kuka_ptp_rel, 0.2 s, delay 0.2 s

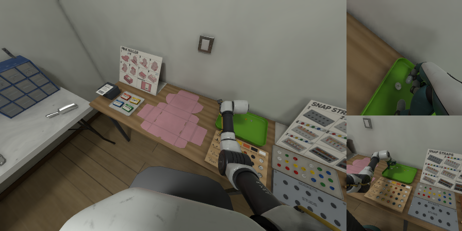R joints 35 0 59 -11 -58 19, 631 -261 840, -1 1 -100, 96 -28 -1, 23, tips 17 21 107, 16 74 108, 6 44 74, -9 40 66, -22 39 60. Torso joints 404. Base. Camera 70 12 1498, 58 12 -80, 20 -98 0

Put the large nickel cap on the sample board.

PTP_REL {A1 1.76, A2 0.39, A3 -3.33, A4 1.21, A5 1.78, A6 -1.50}
GRIP(16.6)
SET_index({index_x 0.5, index_y -2.0, index_z 0.1})
